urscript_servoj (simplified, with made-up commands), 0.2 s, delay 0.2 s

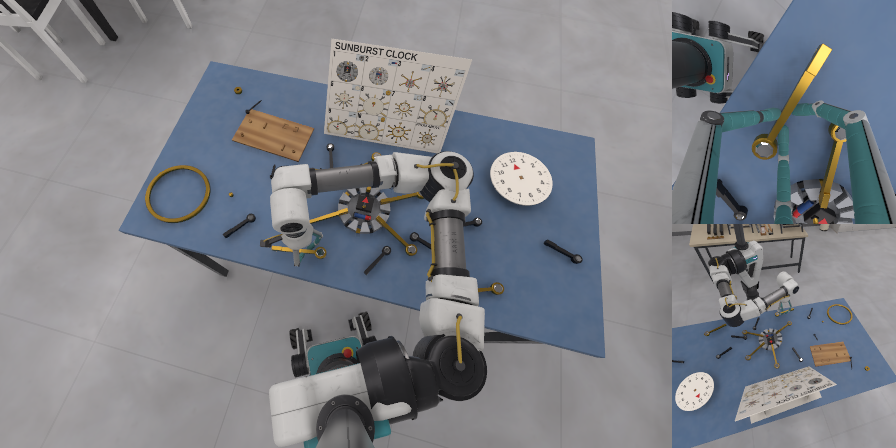R joints 96 24 -87 111 -90 93 -74, 414 25 862, 0 1 -100, 94 -33 0, 18, tips 0 -10 198, 16 8 199, -16 8 199. Torso joints 254. Base. Camera 142 -16 1752, 35 -8 -93, -22 -98 0
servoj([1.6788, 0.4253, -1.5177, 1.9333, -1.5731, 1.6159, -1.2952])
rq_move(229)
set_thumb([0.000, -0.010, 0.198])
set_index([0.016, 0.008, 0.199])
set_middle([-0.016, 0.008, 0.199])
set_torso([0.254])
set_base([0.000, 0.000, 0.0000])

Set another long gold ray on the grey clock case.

servoj([1.6797, 0.6155, -1.5040, 2.0960, -1.5888, 1.6047, -0.6259])
rq_move(251)
set_thumb([0.000, -0.002, 0.195])
set_index([0.014, 0.001, 0.198])
set_middle([-0.014, 0.001, 0.198])
